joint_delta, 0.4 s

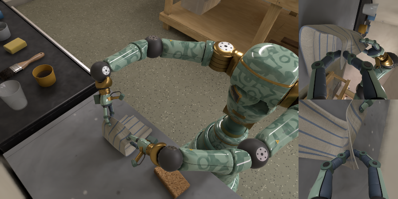R joints 97 60 -83 65 124 -72 -31, 519 -287 1019, 35 60 -71, 71 33 63, 1, tips 0 -1 96, 0 11 98. L joints 85 -6 -63 43 -70 53 -48, 520 -200 1021, 8 -91 -42, 14 -41 90, 0, tips 0 -4 95, 0 -14 96. Torso joints 338. Camera 738 66 1651, -47 -41 -78, -69 72 4

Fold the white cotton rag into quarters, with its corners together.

R378702526795520736420499t500515490i500472483 L529595337788337434817500t500487491i500522489
